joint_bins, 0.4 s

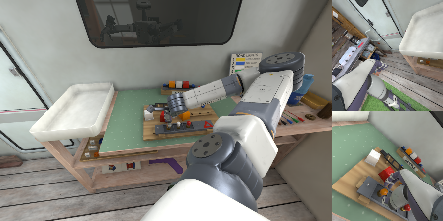R joints 48 111 -71 136 43 -64 98, 340 -502 74, 1 0 -100, 63 -78 0, 28, tips 15 26 124, 24 68 125, 6 69 125, -10 40 60, -22 40 54. L joints 89 14 -68 86 53 -97 62, 625 2 258, 0 0 -100, -100 0 0, 96, tips 15 12 123, 21 -106 124, 4 -106 125, -13 -107 122, -28 -104 102. Torso joints 649. Base. Head -59 39. Camera 94 -73 553, 40 -67 -63, -86 -52 0

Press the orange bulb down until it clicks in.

128 125 135 115 138 129 114 77 128 127 129 128 128 128 128 128 128 128 128 129 129 127 131 128 128 128 128 128 128 128 255 128 128 128 128 128 128 128 128 128 128 128 128 128 128 128 128 128 128 128 128 128
